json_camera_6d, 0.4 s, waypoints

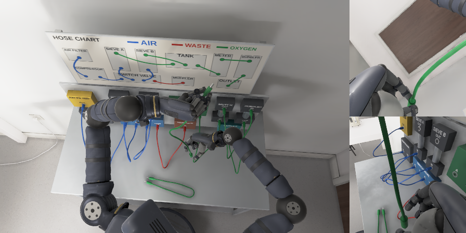R 71 161 1125, -35 75 56, -68 -62 40, 21, tips 15 22 124, 15 72 125, 6 43 75, -10 40 66, -21 39 60. L 88 -65 736, 74 -62 28, -68 -67 31, 1, tips 16 -34 124, 16 -57 125, 6 -45 62, -11 -43 56, -22 -42 51. Base. Camera 1442, -1 -42 -91
{"right": {"position": [0.071, 0.161, 1.125], "rotation": [-0.646, 0.240, -0.725, -0.678, -0.617, 0.399], "gripper": 0.021, "thumb": [0.015, 0.022, 0.124], "index": [0.015, 0.072, 0.125], "middle": [0.006, 0.043, 0.075], "ring": [-0.010, 0.040, 0.066], "little": [-0.021, 0.039, 0.060]}, "left": {"position": [0.088, -0.065, 0.736], "rotation": [0.004, 0.416, 0.909, -0.675, -0.670, 0.309], "gripper": 0.001, "thumb": [0.016, -0.034, 0.124], "index": [0.016, -0.057, 0.125], "middle": [0.006, -0.045, 0.062], "ring": [-0.011, -0.043, 0.056], "little": [-0.022, -0.042, 0.051]}, "base": [0.000, 0.000, 0.000]}

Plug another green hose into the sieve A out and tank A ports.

{"right": {"position": [0.072, 0.161, 1.127], "rotation": [-0.655, 0.231, -0.720, -0.671, -0.616, 0.413], "gripper": 0.014, "thumb": [0.015, 0.027, 0.124], "index": [0.014, 0.068, 0.125], "middle": [0.007, 0.044, 0.074], "ring": [-0.010, 0.040, 0.066], "little": [-0.021, 0.039, 0.060]}, "left": {"position": [0.088, -0.065, 0.736], "rotation": [0.004, 0.416, 0.909, -0.675, -0.670, 0.309], "gripper": 0.000, "thumb": [0.019, -0.062, 0.112], "index": [0.022, -0.027, 0.109], "middle": [0.006, -0.045, 0.062], "ring": [-0.011, -0.043, 0.055], "little": [-0.022, -0.042, 0.051]}, "base": [0.000, 0.000, 0.000]}
